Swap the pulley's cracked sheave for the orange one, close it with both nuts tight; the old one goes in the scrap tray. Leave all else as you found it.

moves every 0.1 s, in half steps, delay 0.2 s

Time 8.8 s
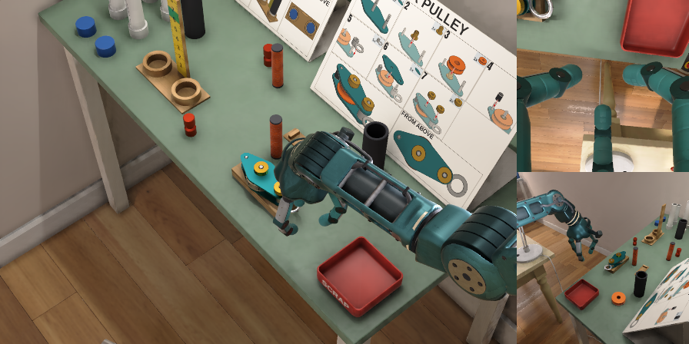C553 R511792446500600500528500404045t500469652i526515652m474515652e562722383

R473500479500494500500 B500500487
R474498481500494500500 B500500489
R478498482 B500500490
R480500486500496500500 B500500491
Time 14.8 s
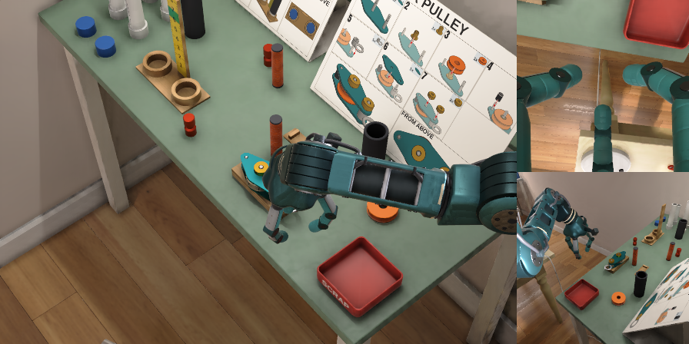C553 R506792443500600500532500405045t500469652i526515652m474515652e577736415

R498498484 B508500500
R499500486 B507500500
R497500488 B506500500
R500500490 B505500500
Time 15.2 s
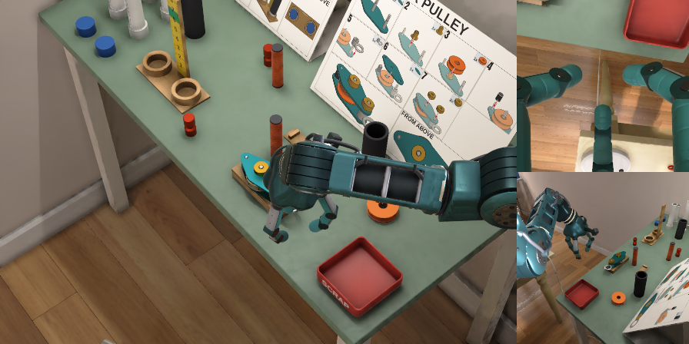C553 R506792443500600500532500405045t500469652i526515652m474515652e578736417

R498498492 B504500500
R500500494
R499500496 B502500500
hold
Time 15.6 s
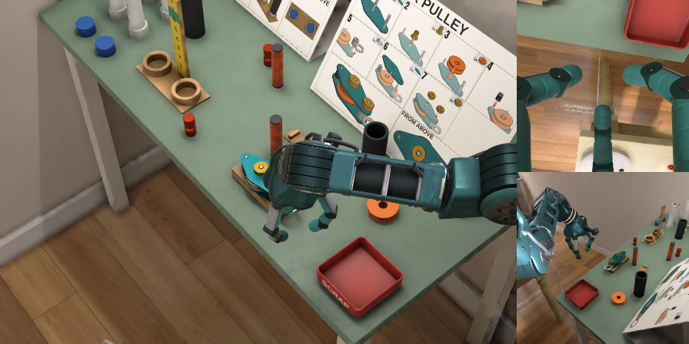C553 R506792443500600500532500405045t500469652i526515652m474515652e578736419

R500500498
B500500501
B500500502
B500500504
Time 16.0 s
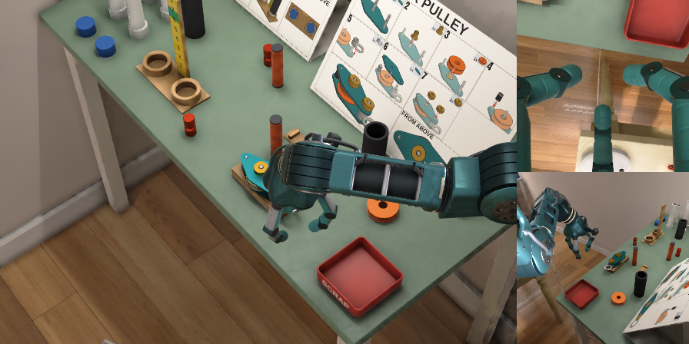C553 R506792443500600500532500405045t500469652i526515652m474515652e578736419

R502500501 B500500505
R503500505500502500500 B500500506
R504500507 B500500506
R502498508500502500500 B500500508
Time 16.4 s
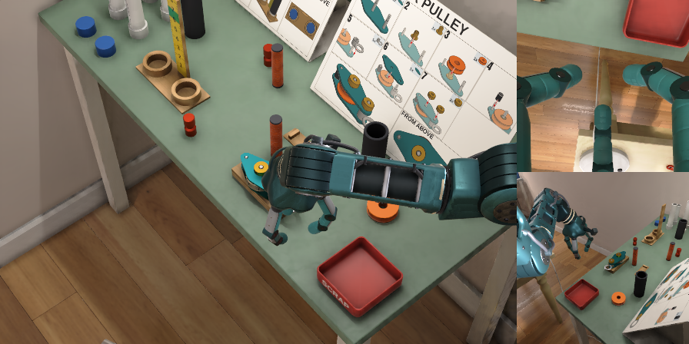C553 R506792442500600500533500406045t500469652i526515652m474515652e578736419

R504498509500502500500 B500500509
R504500509500504500500 B500500510
R506502511500504500500 B500500510
R507500513500504500500 B500500512
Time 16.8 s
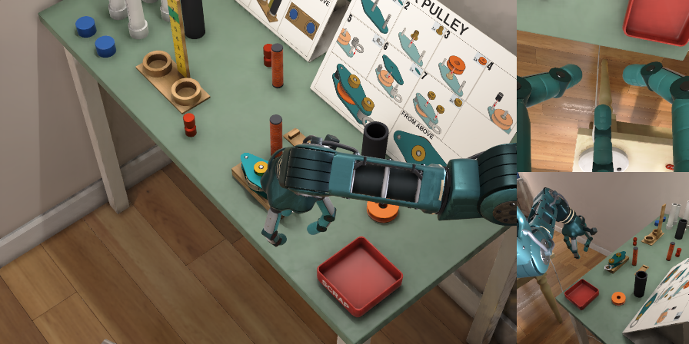C553 R506792441500600500533500406045t500469652i526515652m474515652e577736418

R508500517500504500500 B500500513
R507500517500504500500 B500500514
R507500517500504500500 B500500515
R509500519500506500500 B500500516
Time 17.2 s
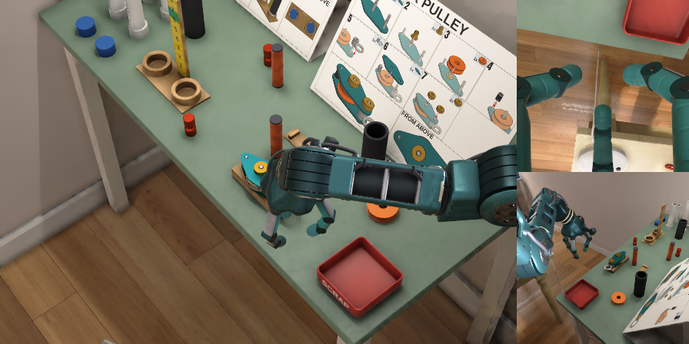C553 R506792440500600500534500406045t500469652i526515652m474515652e577736418

R509500521500506500500 B500500516
R511500523500506500500 B500500517
R511500523500506500500 B500500518
R511500525500506500500 B500500519
